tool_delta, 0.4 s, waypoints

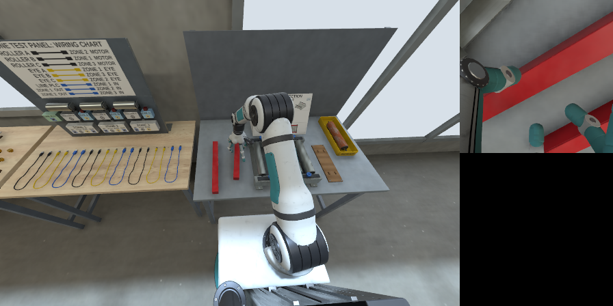R 50 796 641, 0 100 0, -100 0 -1, 66, tips 0 -39 147, 112 -36 129, 25 34 148, -24 34 148, -113 -37 129. Base. Camera 886, 0 80 60, 100 0 0

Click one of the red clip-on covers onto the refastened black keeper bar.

R500503556500501507496t500500500i500500500m498498498r502497498l499500500 B500500500
